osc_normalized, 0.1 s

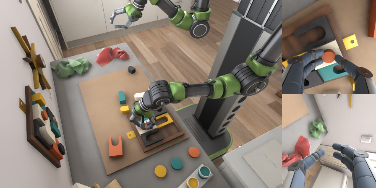R 456 -397 1082, 78 -37 -50, 45 -22 87, 17, tips 0 -17 145, 12 16 146, -12 17 147. L 520 94 836, -3 2 -100, 87 -50 -4, 24, tips 0 21 145, 12 -20 147, -12 -20 146. Base. Camera 700 478 1542, -27 -60 -76, -91 42 -1

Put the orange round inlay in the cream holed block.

[0.000, 0.000, 0.000, 0.000, 0.000, 0.000, 0.73, 0.000, 0.000, 0.000, 0.000, 0.000, 0.000, 0.000, 0.000, 0.000, 0.000, 0.000, 0.014, 0.000, 0.000, 0.000, 0.54, 0.000, 0.007, 0.001, 0.000, -0.009, 0.001, 0.000, -0.009, 0.001, 0.000, 0.000, 0.000]
